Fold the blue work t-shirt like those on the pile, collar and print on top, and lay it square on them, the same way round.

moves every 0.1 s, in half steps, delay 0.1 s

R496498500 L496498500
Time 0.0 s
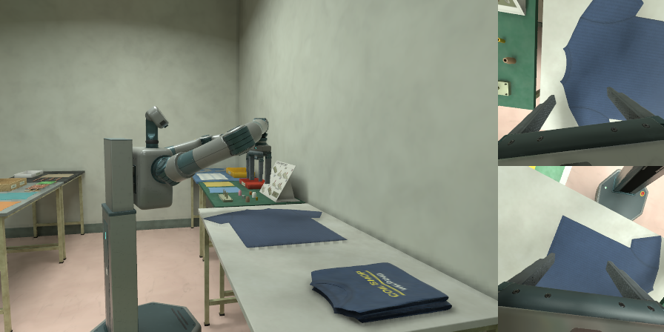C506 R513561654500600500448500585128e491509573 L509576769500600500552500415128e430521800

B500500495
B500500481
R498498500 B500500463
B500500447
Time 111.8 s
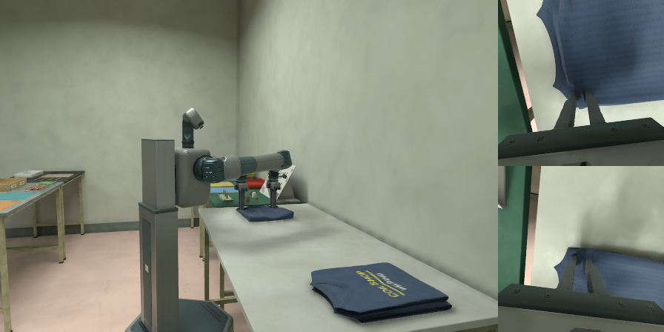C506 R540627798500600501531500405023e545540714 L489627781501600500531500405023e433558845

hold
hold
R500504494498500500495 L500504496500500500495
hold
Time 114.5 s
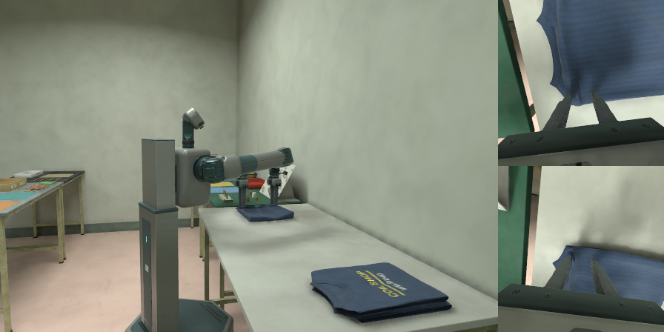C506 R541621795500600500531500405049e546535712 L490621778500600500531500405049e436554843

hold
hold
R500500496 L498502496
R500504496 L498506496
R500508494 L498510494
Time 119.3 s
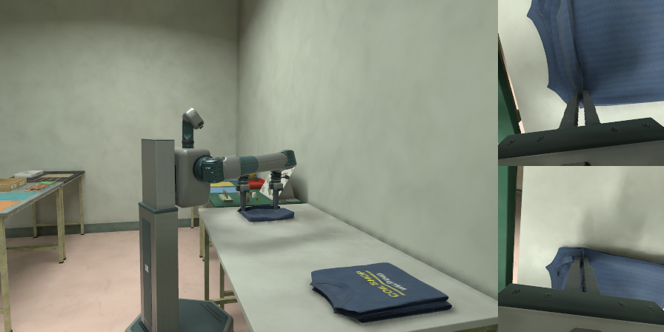C506 R544627789500600500532500405005e550538706 L491627771500600501532501405012e442559840

hold
hold
R502508494498500500500
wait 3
R500500498500500500500 L500498498500500500500
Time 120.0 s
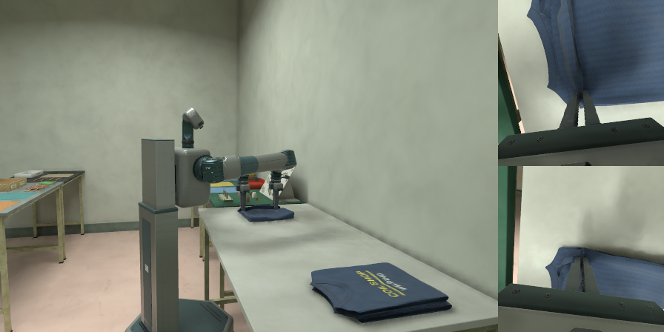C506 R544627789500600501532501405005e550538706 L491627771500600501532501405012e442559840

hold
R500500498 L500500498
hold
hold
hold
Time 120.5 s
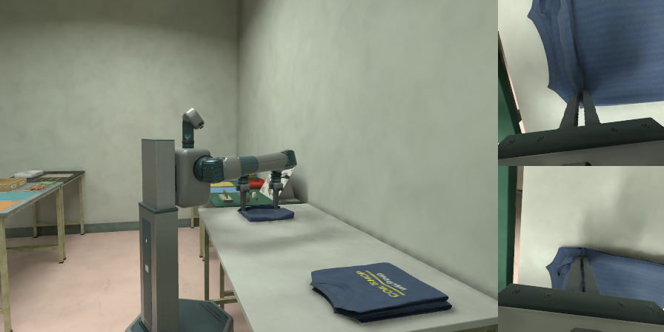C506 R544627789500600501532501405005e550538706 L491627772500600501532501405012e442559840

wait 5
R498502502500500500510 L498502498500500500494
R498502506500500500515 L498502498500500500494
R495502510 L498502498500500500495
R495502512500500500508 L498502498500500500495
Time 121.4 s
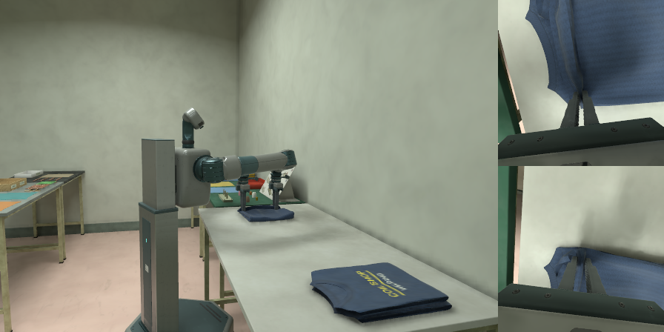C506 R544627790500600501532501405020e550538707 L491627772500600501533501405010e442559840

R493502514 L498502498500500500495
R493502514500500500507
R493502512
R493502512500502500508
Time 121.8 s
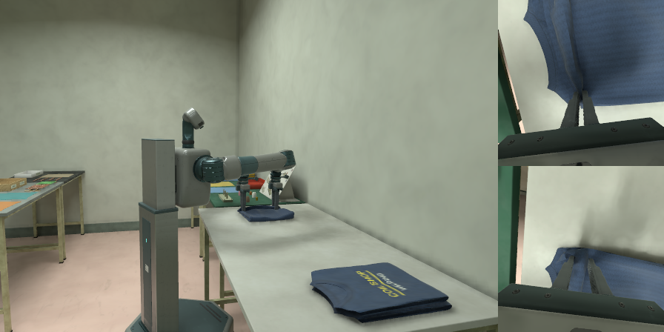C506 R543627792500600501532501405035e549539709 L491627772500600501533501406009e442559840

R495500510
R495500510500500500508
R495500510
R493502510500500500507
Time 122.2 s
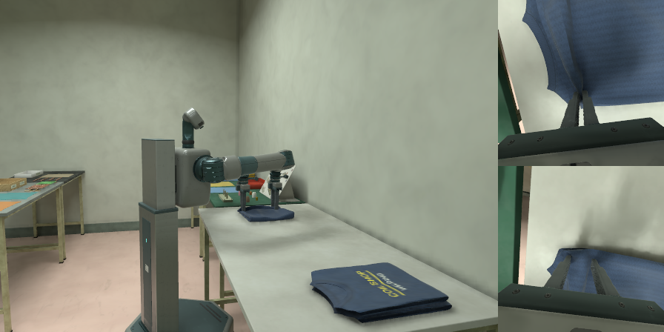C506 R543626794500600500532500405050e547539711 L491627772500600501533501406009e442559840

R493502510
R493502510500500500508
R495500510
R496500508500500500507
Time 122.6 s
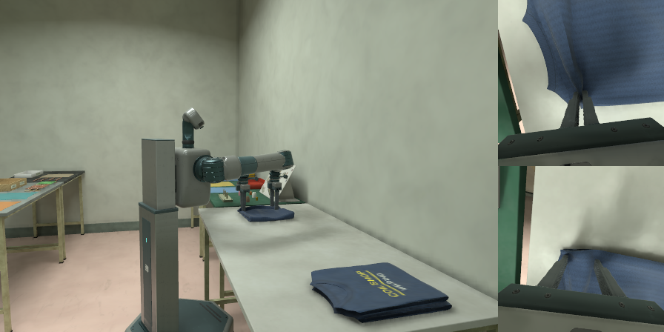C506 R542627795500600500532500405065e546540713 L491627772500600501533501406009e442559840

R496500508
R496500506500500500504
R496498508
R496496506
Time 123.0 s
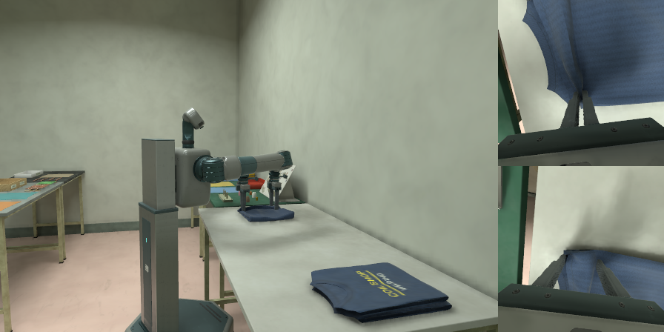C506 R541627797500600500532500405076e545540714 L491627772500600501533501406009e442559840

R496490506
R498484506
R498476506
R498470504502500500504
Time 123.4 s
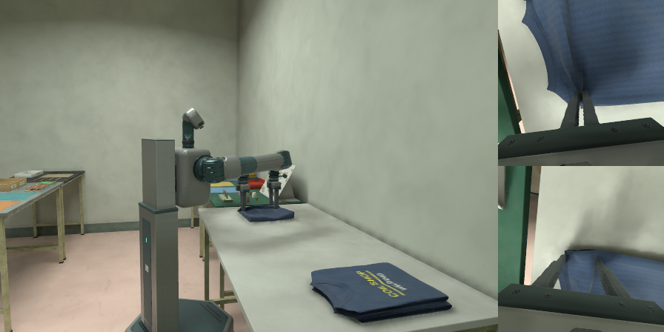C506 R541626798500600500532500405076e545539715 L491627772500600501533501406009e442559840

R498466502
R498466502
R498474500
hold
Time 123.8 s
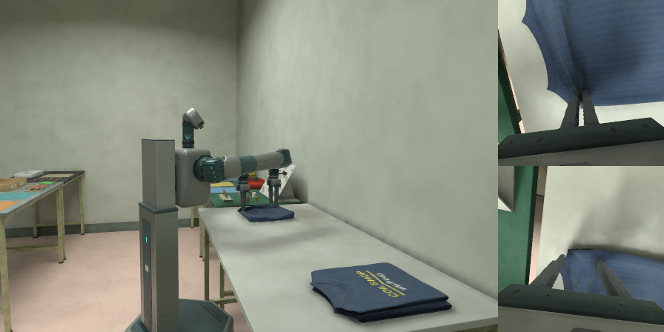C506 R541620799500600500532500405080e544536715 L491627772500600501533501406009e442559840

hold
hold
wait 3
L498502502500500500510
L496502506500500500515
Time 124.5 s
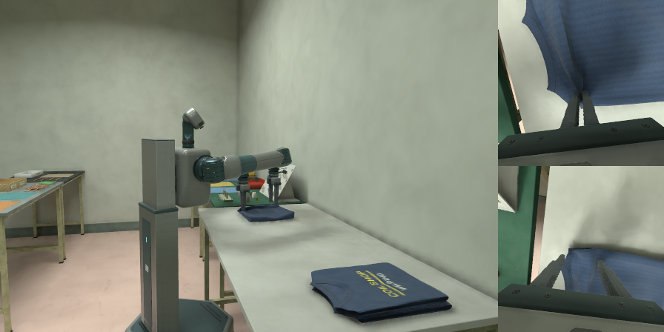C506 R541619799500600500532500405080e544536715 L491627772500600501533501406009e442559840

L495502510
L493500512500502500507
L493500512
L493500512500500502508
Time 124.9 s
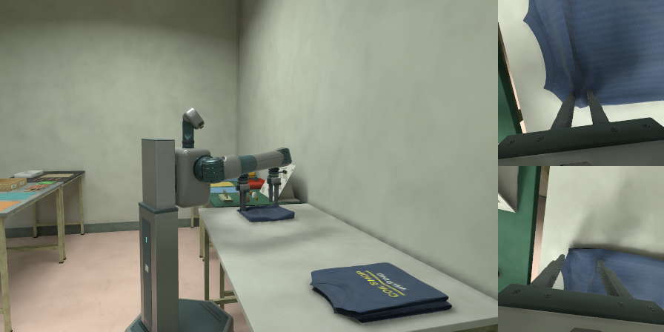C506 R541619799500600500532500405080e544536715 L491627773500600501532500405031e440559841

L493502512
L495502512500500500508
L495502512
L495500510500500500507
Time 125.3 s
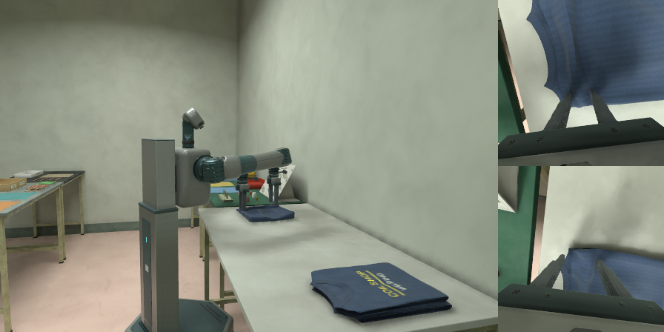C506 R541619799500600500532500405080e544536715 L490627775500600500532500405047e438559842

L493500510
L493500510500500500508
L495502510
L495502510500500500508
